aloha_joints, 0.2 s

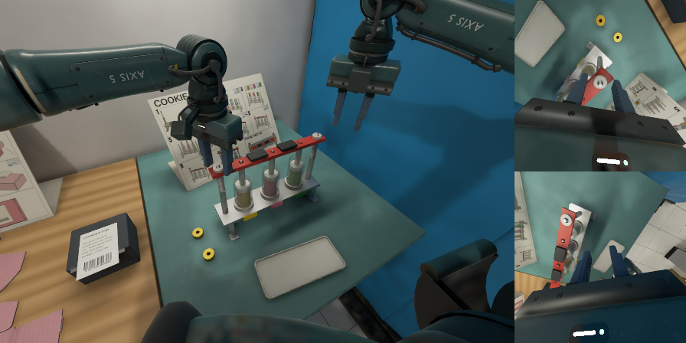R joints 120 64 -100 99 -74 104 -98, 430 -340 296, 0 0 -100, -71 -70 0, 33. L joints 105 1 -97 72 -74 88 19, 471 -61 220, 1 0 -100, 78 63 1, 44. Torso joints 377. Base. Head -19 41. Camera 109 -27 512, 71 -24 -66, -33 -95 0
[1.839, 0.016, -1.694, 1.262, -1.288, 1.540, 0.335, 0.40, 2.092, 1.109, -1.750, 1.736, -1.294, 1.818, -1.711, 0.30, 0.377, 0.000, 0.000, 0.000, -0.332, 0.721]

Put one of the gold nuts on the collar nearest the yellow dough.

[1.846, 0.015, -1.689, 1.258, -1.283, 1.549, 0.333, 0.40, 2.092, 1.109, -1.750, 1.736, -1.294, 1.818, -1.711, 0.30, 0.377, 0.000, 0.000, 0.000, -0.334, 0.721]
